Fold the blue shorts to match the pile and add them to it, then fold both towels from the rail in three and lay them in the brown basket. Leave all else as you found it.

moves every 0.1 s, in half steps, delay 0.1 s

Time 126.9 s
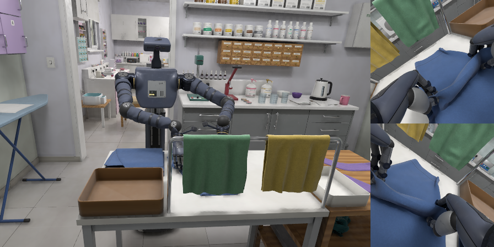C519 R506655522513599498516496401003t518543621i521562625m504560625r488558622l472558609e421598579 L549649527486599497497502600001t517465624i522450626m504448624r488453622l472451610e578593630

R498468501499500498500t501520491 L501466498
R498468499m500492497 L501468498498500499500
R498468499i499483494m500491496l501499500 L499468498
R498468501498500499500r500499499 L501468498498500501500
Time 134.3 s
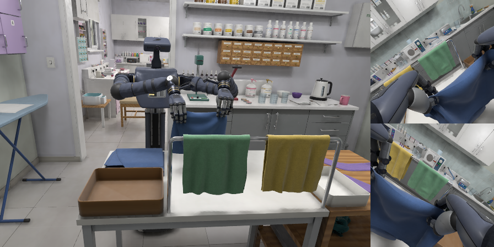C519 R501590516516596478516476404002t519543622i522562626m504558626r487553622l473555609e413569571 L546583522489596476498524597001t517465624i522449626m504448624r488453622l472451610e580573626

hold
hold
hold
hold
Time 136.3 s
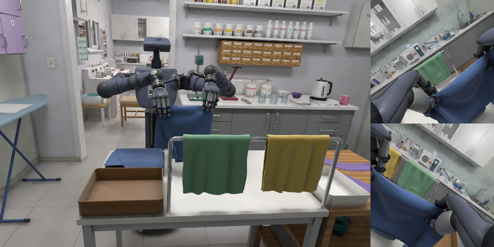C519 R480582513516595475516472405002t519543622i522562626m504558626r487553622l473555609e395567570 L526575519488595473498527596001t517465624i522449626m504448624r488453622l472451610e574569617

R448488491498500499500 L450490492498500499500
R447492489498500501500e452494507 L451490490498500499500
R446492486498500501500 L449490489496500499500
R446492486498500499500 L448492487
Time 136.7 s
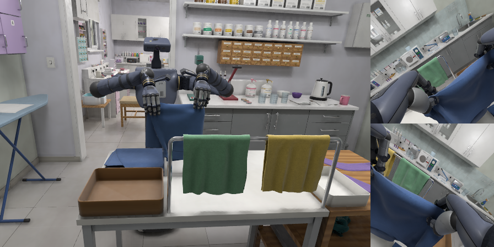C519 R469580511516595473516471406002t519543622i522562626m504558626r487553622l473555609e385567571 L515572516488595471498529596001t517465624i522449626m504448624r488453622l472451610e569568611

R446494486496500499500 L446492486498500499500
R446494484 L446492486496500499500
R446492484 L446492484
R448492485498500501500 L449492483
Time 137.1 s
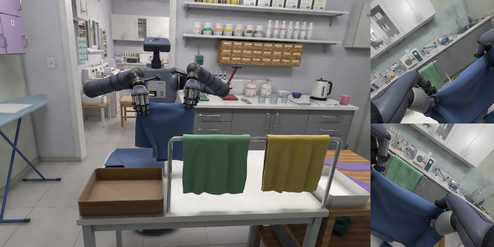C519 R457579507517594472516469406002t519543622i522562626m504558626r487553622l473555609e375568573 L503571513489594469498531595001t517465624i522449626m504448624r488453622l472451610e562567605

R449494483496500501500 L449494483496500501500
R449496481 L451496484
R449496481498500499500e465496515 L451496484496500499500
R452498480496500499500 L453496482
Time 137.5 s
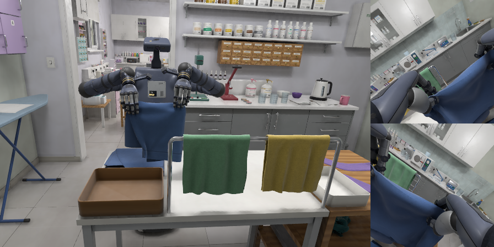C519 R446578503517594470516467407002t519543622i522562626m504558626r487553622l473555609e367569576 L492570509488594467498533594001t517465624i522449626m504448624r488453622l472451610e553566599

R454498478 L454496480496500499500e464488481
R453500474496500499500 L453498474496500501500
R451500467496500501500 L454500466496500501500
R453504461496500501500 L453506459494500498500
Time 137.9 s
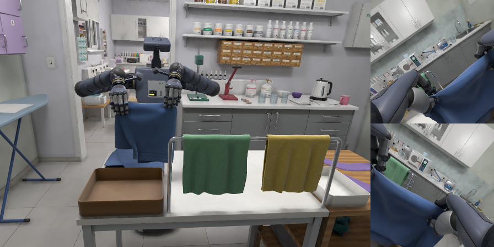C519 R436578498517593467516465408002t519543622i522562626m504558626r487553622l473555609e361569579 L482570504488593465498535594001t517465624i522449626m504448624r488453622l472451610e545564594

R453506455494500498500 L454506458494500498500
R458510457494500498500 L458508459494500500500
R466510461494500500500 L465510463494498500500
R477512472494500500500 L479514473494498500500
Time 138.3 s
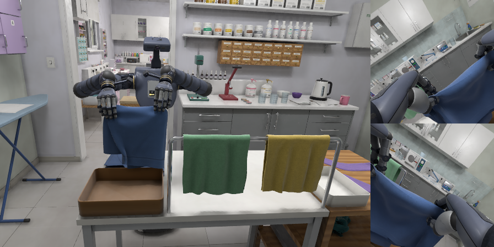C519 R427580489518592465516462409002t519543622i522562626m504558626r487553622l473555609e358570581 L473571495489592462498538592001t517465624i522449626m504448624r488453622l472451610e533564590

R486518483494500500500 L489516482494500500500
R494530492494500500500 L495528490494500498500
R499542496494500498500 L499542496492500498500
R499554498492502498500 L499556498492500500500e513532504
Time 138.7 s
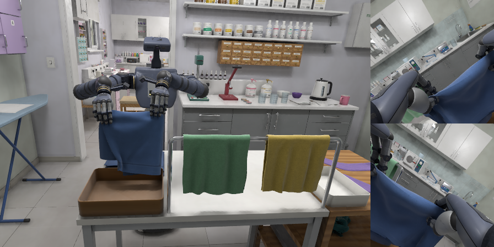C519 R423585484518590460516458411002t519543622i522562626m504558626r487553622l473555609e357573582 L469577490490590458498542591001t517465624i522449626m504448624r488453622l472451610e528566589

R499560498492502500500e491528510 L501562498494500500500
R500560500494500500500 L499560502494500500500
R500554506494500500500 L500552506492500500500
R499550518492500500500 L499548518492500500500
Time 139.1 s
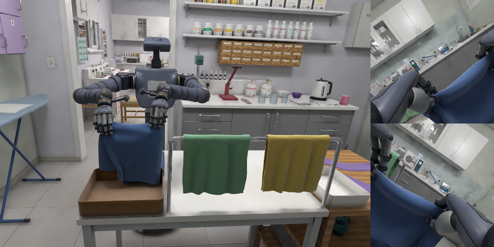C519 R423598483518588456516453413002t519543622i522562626m504558626r487553622l473555609e356580584 L469590490490588453498547588001t517465624i522449626m504448624r488453622l472451610e530573590

R496544530490500497500 L497544532492500500500
R495538538490500497500 L496538543492500498500
R495532540492500500500 L495532544490500497500
R497526541492500500500 L495528544492500500500
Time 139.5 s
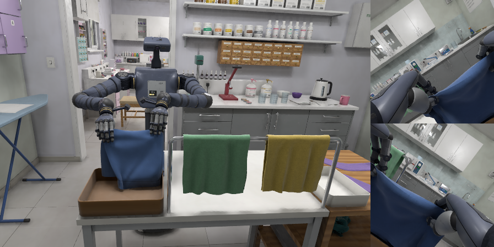C519 R422608490519584450515447417002t519543622i522562626m504558626r487553622l473555609e351587589 L468599496491584447499553585001t517465624i522449626m504448624r488453622l472451610e535582593

R496524543492500500500 L497526545494500500500e525526515
R496520543492500500500 L497522545494500498500e523520515
R497516541494500500500 L495518546494500498500e519520514
R495512538496500499500 L496512543494500500500
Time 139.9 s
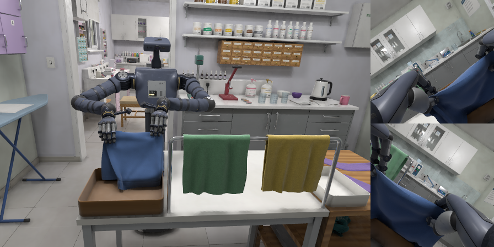C519 R422613499519581445515442420002t519543621i522562626m504558626r487553622l473555609e346593595 L467605506491581443499558582001t517465624i522449626m504448624r488453622l472451610e540589596

R496510534496500499500 L497512539494500498500
R496506530496500501500 L497508532496500499500
R497504526496500501500e485498515 L498504529498500499500
R498502520 L498502522498500499500
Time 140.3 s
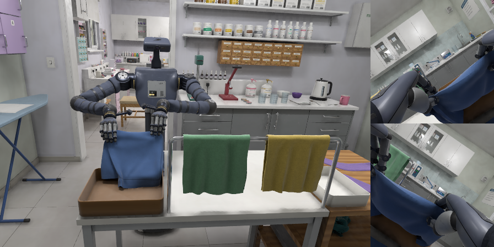C519 R421614506519579442515439422002t519543621i522562626m504558626r487553622l473555609e342595600 L466607514491579439499561579001t517465624i522449626m504448624r488453622l472451610e543593599

R497502516498500499500 L497502518498500499500
hold
hold
R502498501 L502498501
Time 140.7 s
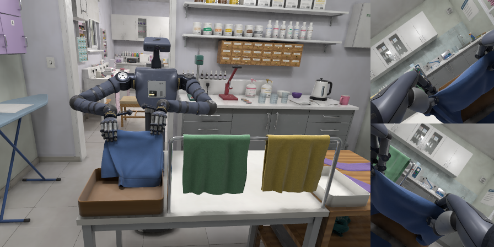C519 R420615508520578441515438423002t519543621i522562626m504558626r487553622l473555609e341595602 L466607517491578439499562579001t517464624i522449626m504448624r488453622l472451610e544594600

hold
hold
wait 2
R499502504 L501502504498500499500
R498506508498500499500 L499508510
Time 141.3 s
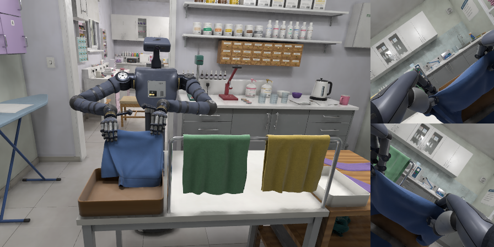C519 R421615508520578441515438423002t519543621i522562626m504558626r487553622l473555609e341595602 L466607517491579439499561579001t517464624i522449626m504448624r488453622l472451610e544594600

R499510512496500501500 L500514515496500499500
R498514514496500501500 L499516518
R497518518494500498500 L498522522496500501500e505514510
R498522522494500498500 L499524525494500500500e507516512
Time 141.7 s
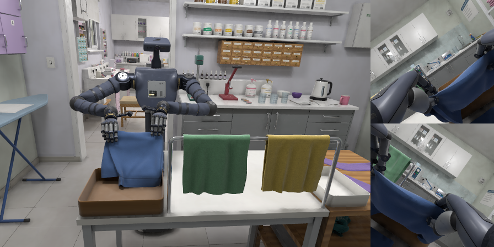C519 R420617510520577440515437424002t519543621i522562626m504558626r487553622l473555609e340597604 L466610519492577437500563577001t517464624i522449626m504448624r488453622l472451610e545597601

R497522524494500500500 L498526529492500498500e507520512
R497522524494500500500 L497526530494500498500
R497522524494500498500 L498526529494500498500
R497522526494500500500 L498526529494500498500
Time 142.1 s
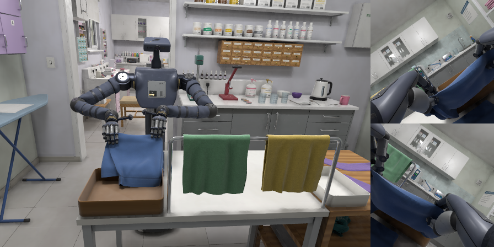C519 R420622515520574436515433427002t519543621i522562626m504558626r487553622l473555609e338600608 L465616525492574433500567574001t517464624i522449626m504448624r488453622l472451610e546601604

R499520527494500500500 L500526529494500498500
R499520527494502498500 L499524531492500500500
R497520526494502498500 L497524530492500500500
R496520528494500500500i498481493 L497524530494500498500e501516513
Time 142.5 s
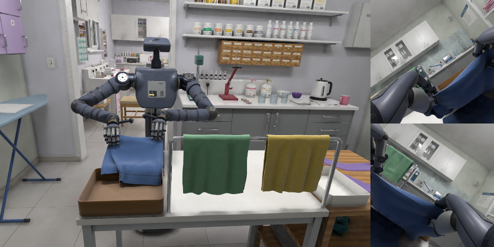C519 R419627521520571433514430430002t519543621i522562626m504558626r487553622l473555609e337603613 L465621531492571430500571571001t517464624i522449626m504448624r488453622l472451610e547606607

R496518528494500500500 L497524530494498498500e501516513
R496518528492500500500 L497522530494498500500e500518515
R496518528492500500500 L497524532494500500500e500520515
R496518530494500498500 L497522532494500498500
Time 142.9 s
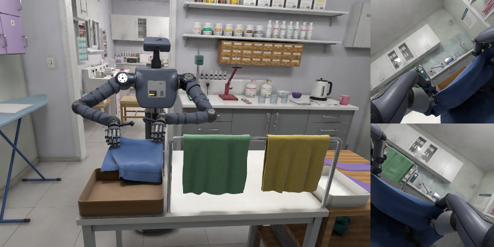C519 R419631527521568429514426434002t519543621i521562626m504558626r487553622l473555609e336606618 L464626538493567426500574567001t517464624i522449626m504448624r488453622l472451610e547611611

R497518530494500498500 L497522532494500498500
R497516530494500500500 L499522533494500498500
R497516530494500500500e494502515 L499522533494500498500
R497516532494500500500 L497520532494500500500
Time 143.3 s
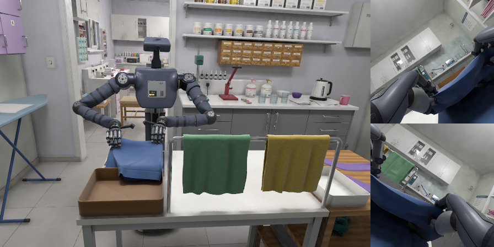C519 R418635533521564426513423437002t519543621i521562626m504558626r487553622l473555609e335608623 L464631545493564423501577564001t517464624i522449626m504448624r488453622l472451610e547615614

R497516532494500498500 L496520534494500500500
R497516532494500498500 L498520535494500498500e498514514
R495516532494500500500 L498520535494500498500e499512512
R495516532494502500500 L499520533494500500500e498514514
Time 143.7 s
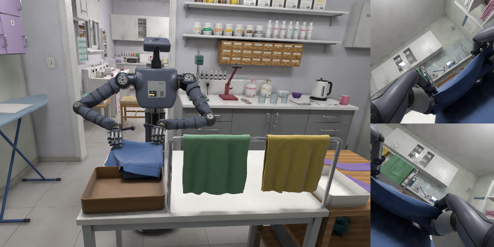C519 R418638540522560423513420441002t519543621i521562626m504558626r487553622l473555609e334609626 L463636552493560420502580560001t517464624i522449626m504448624r488453622l472451610e547619618

R497514532494502498500 L496520534494500498500
R497514532494500498500 L497518532494500498500
R496512528 L498516529496500501500
R497510524496500501500 L499514525496498501500
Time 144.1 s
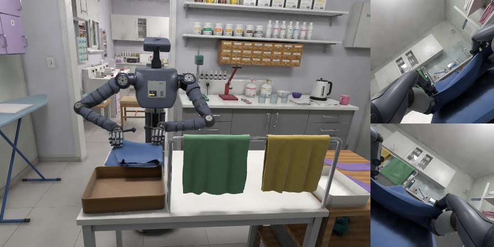C519 R417641547522557421512418445002t519543621i521562626m504558626r487553622l473555609e333610630 L462640559494556418502583556001t517464624i522449626m504448624r488453622l472451610e546622621

R499508518 L499512518
R499506512498500499500 L499506512498500499500
R498502506 L500502506
hold
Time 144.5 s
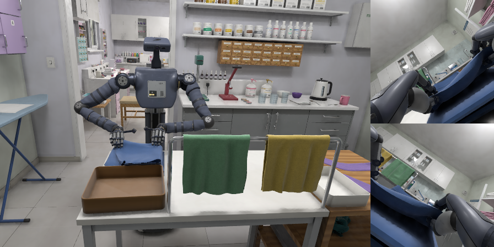C519 R416643551522555419513416446002t519543621i521562626m504558626r487553622l473555609e333610632 L462642563494554416501584554001t517464624i522449626m504448624r488453622l472451610e545625623

hold
hold
R499500504 L501500504
R500500508 L502502509
R499500512 L501502513501500498500
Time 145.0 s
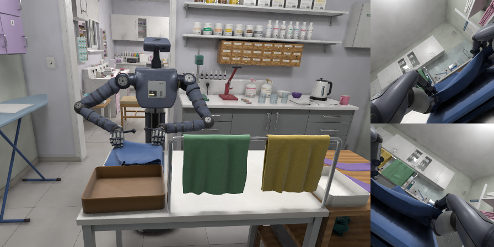C519 R416644552522555419512416446002t519543621i521562626m504558626r487553622l473555609e333610633 L462642563494554416501584554001t517464624i522449626m504448624r488453622l472451610e545625623

R499502512 L500502515
R498502514 L499502516e499500502
R498502514 L499504516e499500502
R499502512 L500502515e499502504
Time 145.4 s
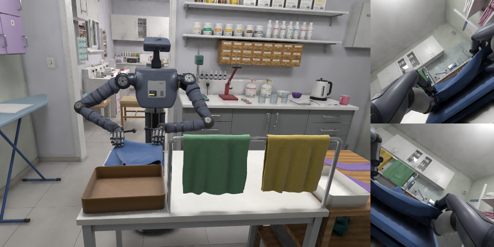C519 R416644554522555419513417446002t519543621i521562626m504558626r487553622l473555609e332610634 L462643566494555416502584555001t517464624i522449626m504448624r488453622l472451610e546626624

R499502512 L500502515e501504504
R498500514 L499502516
R498502514 L499504516
R499502512498502499500 L500504515
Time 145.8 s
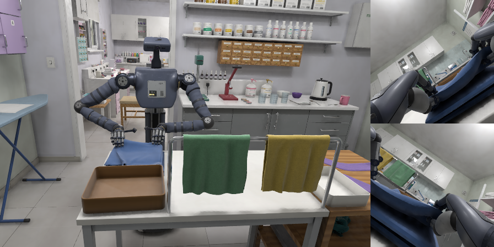C519 R416644557522555419513416446002t519543621i521562626m504558626r487553622l473555609e332610635 L461644570494555416502584555001t517464624i522449626m504448624r488453622l472451610e545626625

R498500508 L499502510
R499500504 L500500506
hold
hold
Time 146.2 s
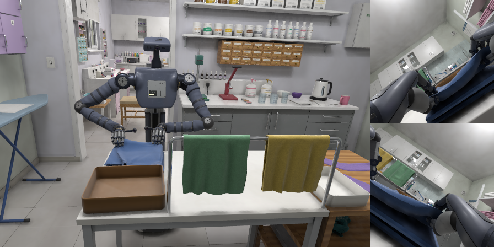C519 R416645558521554419512416447002t519543621i521562626m504558626r487553622l473555609e332610636 L461644571494555416502584554001t517464624i522449626m504448624r488453622l472451610e545627626

hold
Rt500518492i499484494m500493496r500502500l499502501 L501498502t501474489i497517492m500504498r500498500l500497500
R500498500t498500499i500497498m500504499r500512501l499510502 L500498506t500491496i499498499m500492500r499489501l498489501
R500496500t497479503i500512500m500515500r500523500l499519501 L500496508t498512500i500482500m500482501r499478502l499476501
Rt497472503i500517500m500519500r501518500l500522500 L500496508t498520501i499477500m500478501r499471501l500475500
R500496500t497471502i500519500m500518500l501513499 L500496506t498524502i498479499m500482501r501481499
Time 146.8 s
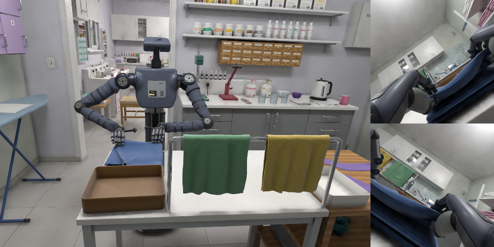C519 R416644558521554419512416447018t517533623i521567626m504567625r487569622l471569611e332610636 L461644572494555416502584555013t516466623i522439626m504436625r487438624l470435611e545627627

R500496500t498478500i500509500m500509500r500508499l501509499 L501496502t499513501i499488499
R500496500t499493500 L500496500t500504500m500497500r501498498l501495499
R499498502t499496500i500499500 L500496500i500499500
R499496502 L498496499
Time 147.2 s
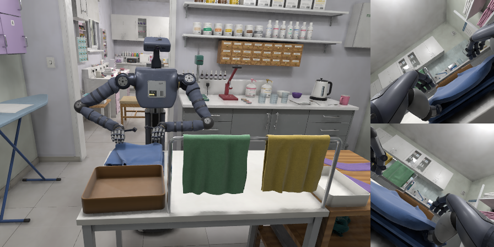C519 R416643558521554419512416447052t515513624i521580626m504580626r488579621l472581610e331609636 L461643573494555416502584555046t515484624i521423625m504423626r488423622l472422609e545627627

R500496500 L500496500
R500496500t500499500 L500496500
R502496501t500501500
Rt500502500 L500498500
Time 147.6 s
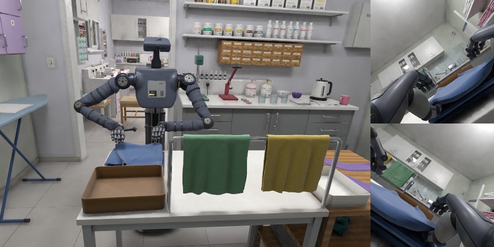C519 R416643559521554419512416447053t515511624i521580626m504580626r487580621l472581610e331609636 L461642573494555416502584555046t515484624i521423625m504423626r488423621l472420609e545627627

R500498500t500503500
R496498505 L501500504
R495498511 L502500507
R488500519t500501500 L505500512
